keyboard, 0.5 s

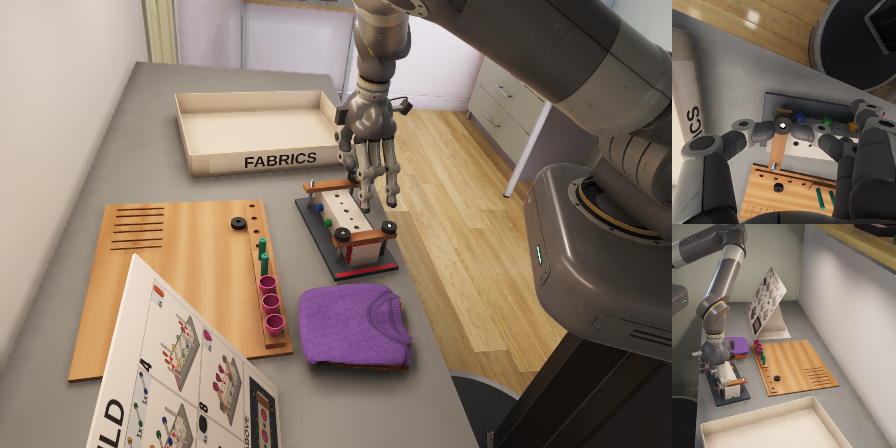R 108 502 793, -1 100 0, 47 1 -88, 18, tips 0 -23 158, 30 96 176, 0 18 161, -30 95 176. Camera 588, 9 62 78, 99 -14 0

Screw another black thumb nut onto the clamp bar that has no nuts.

> w2 q56 z11 thumb 0 -3 0 index 0 4 -2 middle 0 7 -1 ring 0 4 -2
